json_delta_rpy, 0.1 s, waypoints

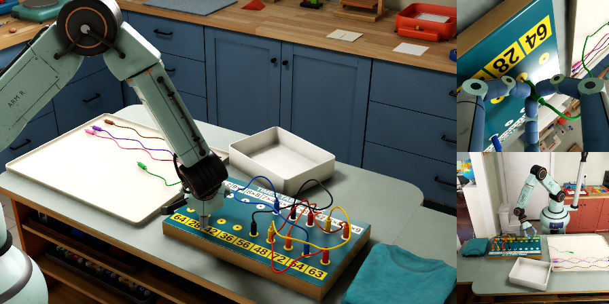R 376 -260 866, 52 40 -76, 65 39 65, 10, tips 0 -12 130, 13 5 130, -13 5 131. Base. Camera -552 -984 1669, 71 50 -49, 57 -82 -2

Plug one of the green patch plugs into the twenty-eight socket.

{"arm": {"position": {"x": -1.0, "y": -0.1, "z": -2.6}, "grip": 0.00, "thumb": {"thumb_x": 0.0, "thumb_y": 1.2, "thumb_z": -0.2}, "index": {"index_x": -8.0, "index_y": -2.0, "index_z": -5.9}, "middle": {"middle_x": 7.9, "middle_y": -2.8, "middle_z": -4.8}}, "base": {"forward": 0.5, "left": -0.2, "turn_left": 0.0}}
